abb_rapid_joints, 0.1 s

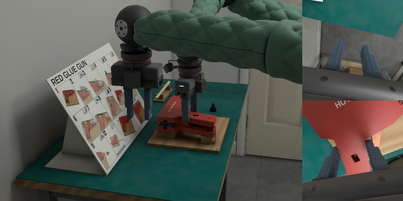R joints 114 15 -104 104 -69 77 -75, 657 139 94, -1 1 -100, -36 -93 0, 48. L joints 135 57 -126 98 -67 90 117, 757 429 213, 0 0 -100, -99 13 0, 32. Torso joints 446. Base. Camera 574 1326 594, 16 -92 -36, -99 -16 -3
T_ROB_R: MoveAbsJ [114.1,15.2,-104.5,104.0,-68.7,77.0,-75.2], vmax, fine, tool0;
T_ROB_R: g_MoveTo 48.0;
T_ROB_L: MoveAbsJ [135.1,56.6,-125.7,98.2,-67.2,90.4,116.7], vmax, fine, tool0;
T_ROB_L: g_MoveTo 32.1;
Set_torso [445.7];
Set_base [0.0,0.0,0.0];

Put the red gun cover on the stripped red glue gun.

T_ROB_R: MoveAbsJ [113.6,15.1,-104.9,104.2,-69.4,76.5,-74.9], vmax, fine, tool0;
T_ROB_R: g_MoveTo 37.5;
